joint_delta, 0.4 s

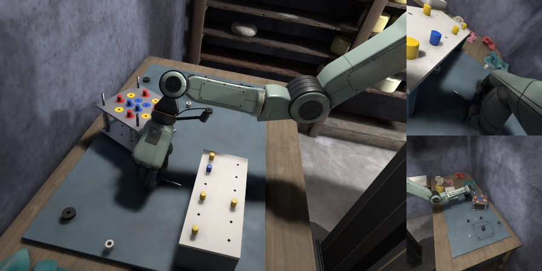R joints -7 35 60 35 -83 -72, 687 200 898, 0 0 -100, 20 98 0, 0, tips 22 40 128, 25 68 131, 8 52 85, -13 49 75. Torso joints 732. Base. Camera 547 664 1493, 5 -75 -66, -98 -17 12

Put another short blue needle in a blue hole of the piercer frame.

R500497548496468532499t500504499i500496498m500500495r500501496 B500500500
